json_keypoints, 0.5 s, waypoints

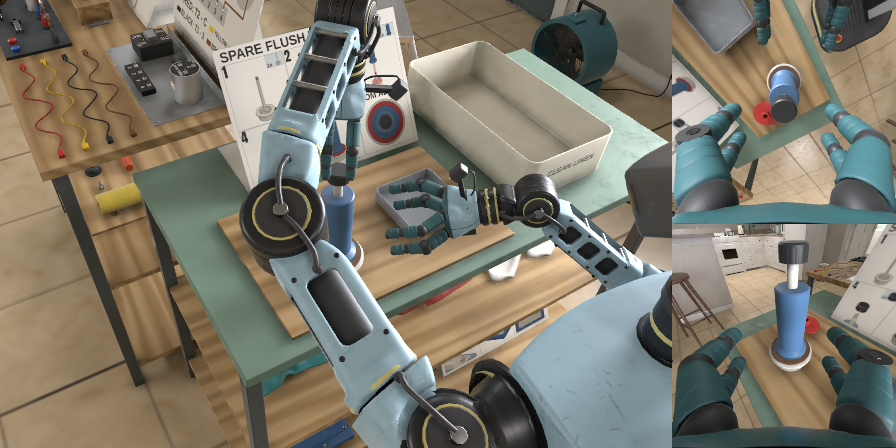R 496 39 961, 48 82 -31, 86 -50 -1, 89, tips 19 -52 131, 19 53 131, -19 53 131, -19 -53 131. L 559 120 1085, 0 0 -100, -89 45 0, 86, tips 19 50 131, 19 -52 131, -19 -52 131, -19 52 131. Base. Camera -114 444 1676, 63 -30 -71, -41 -91 3
{"right": {"points": [439.4, -60.1, 998.5, 449.3, 66.2, 962.0, 543.5, 11.4, 960.9], "thumb": [18.6, -52.2, 131.2], "index": [18.6, 52.9, 131.2], "middle": [-18.6, 52.9, 131.2], "ring": [-18.6, -53.1, 131.3]}, "left": {"points": [558.6, 120.2, 1205.1, 511.6, 144.0, 1084.9, 606.7, 96.5, 1085.3], "thumb": [18.6, 50.2, 131.0], "index": [18.6, -52.4, 131.3], "middle": [-18.6, -52.4, 131.3], "ring": [-18.6, 52.2, 131.3]}, "base": [0.0, 0.0, 0.000]}

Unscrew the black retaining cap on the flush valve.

{"right": {"points": [453.5, -51.8, 973.8, 467.9, 70.6, 929.8, 556.6, 15.8, 929.9], "thumb": [18.6, -50.1, 131.1], "index": [18.6, 51.0, 131.4], "middle": [-18.6, 51.0, 131.4], "ring": [-18.6, -50.3, 131.4]}, "left": {"points": [558.5, 120.2, 1205.0, 518.2, 140.7, 1084.8, 600.0, 99.8, 1085.2], "thumb": [18.6, 46.3, 131.0], "index": [18.6, -47.4, 131.3], "middle": [-18.6, -47.4, 131.3], "ring": [-18.6, 47.2, 131.3]}, "base": [0.0, -0.1, 0.000]}
